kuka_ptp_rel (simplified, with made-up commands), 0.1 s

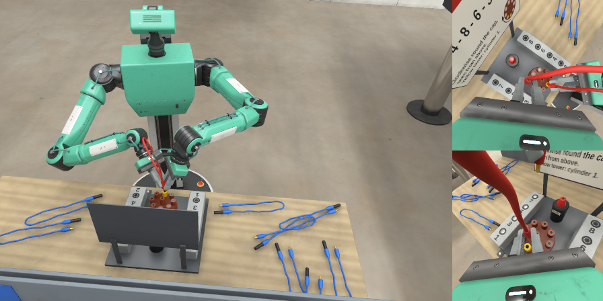R joints 54 30 -58 122 32 -77 43, 594 -22 181, 67 41 -62, 52 -86 -1, 15. L joints 94 19 -80 73 102 -81 -25, 696 -4 279, 5 -40 -91, -98 -18 3, 15. Torso joints 656. Base. Camera 1588 13 1219, -73 16 -66, 18 98 4

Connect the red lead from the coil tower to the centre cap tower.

R: PTP_REL {A1 0.38, A2 -1.85, A3 -0.38, A4 -1.49, A5 -1.56, A6 -3.90, A7 2.75}
R: GRIP(0.0)
L: PTP_REL {A1 -1.64, A2 -0.43, A3 -0.46, A4 -0.10, A5 -2.91, A6 4.47, A7 4.99}
L: GRIP(0.0)
